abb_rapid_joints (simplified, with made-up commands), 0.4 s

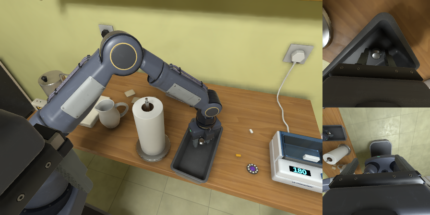R joints -57 37 -9 44 -8 115 47, 370 75 485, 0 0 -100, 0 -100 0, 110. L joints 41 44 4 75 -24 50 105, 455 534 18, 0 0 -100, 76 65 0, 44. Torso joints 477. Camera 484 99 675, -28 62 -73, 93 36 -5
T_ROB_R: MoveAbsJ [-56.8,37.3,-8.8,43.6,-8.4,114.5,46.5], v10, fine, tool0;
T_ROB_R: g_MoveTo 110.0;
T_ROB_L: MoveAbsJ [41.4,44.1,3.8,75.3,-23.7,50.1,105.2], v10, fine, tool0;
T_ROB_L: g_MoveTo 44.2;
Set_torso [477.2];

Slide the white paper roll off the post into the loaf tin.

T_ROB_R: MoveAbsJ [-56.7,37.3,-8.8,43.7,-8.4,114.5,46.5], v10, fine, tool0;
T_ROB_L: MoveAbsJ [41.2,43.2,3.7,75.4,-23.5,50.9,105.2], v10, fine, tool0;
